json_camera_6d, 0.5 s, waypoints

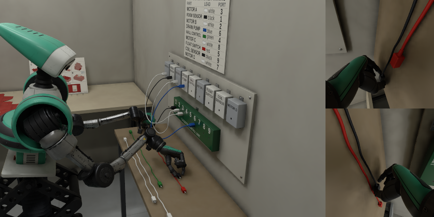R 73 296 1376, 23 89 -38, 94 -11 32, 12, tips 14 28 124, 16 65 125, 6 44 75, -10 40 66, -21 39 59. L -97 115 1875, -21 43 88, -96 10 -28, 12, tips 14 -28 124, 15 -66 126, 7 -43 74, -10 -40 66, -21 -39 60. Base. Camera 1522, 1 -94 -34
{"right": {"position": [0.073, 0.296, 1.376], "rotation": [-0.244, 0.433, 0.868, 0.941, -0.109, 0.320], "gripper": 0.012, "thumb": [0.014, 0.028, 0.124], "index": [0.016, 0.065, 0.125], "middle": [0.006, 0.044, 0.075], "ring": [-0.010, 0.040, 0.066], "little": [-0.021, 0.039, 0.059]}, "left": {"position": [-0.097, 0.115, 1.875], "rotation": [0.206, 0.896, -0.393, -0.955, 0.097, -0.279], "gripper": 0.012, "thumb": [0.014, -0.028, 0.124], "index": [0.015, -0.066, 0.126], "middle": [0.007, -0.043, 0.074], "ring": [-0.010, -0.040, 0.066], "little": [-0.021, -0.039, 0.060]}, "base": [0.000, 0.000, 0.000]}

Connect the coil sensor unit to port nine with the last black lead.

{"right": {"position": [0.073, 0.298, 1.376], "rotation": [-0.244, 0.433, 0.868, 0.941, -0.110, 0.320], "gripper": 0.002, "thumb": [0.015, 0.037, 0.123], "index": [0.016, 0.057, 0.124], "middle": [0.006, 0.044, 0.075], "ring": [-0.010, 0.040, 0.066], "little": [-0.021, 0.039, 0.059]}, "left": {"position": [-0.097, 0.116, 1.875], "rotation": [0.205, 0.896, -0.394, -0.955, 0.095, -0.279], "gripper": 0.002, "thumb": [0.015, -0.034, 0.124], "index": [0.016, -0.058, 0.125], "middle": [0.007, -0.043, 0.074], "ring": [-0.010, -0.040, 0.066], "little": [-0.021, -0.040, 0.059]}, "base": [0.000, 0.000, -0.001]}
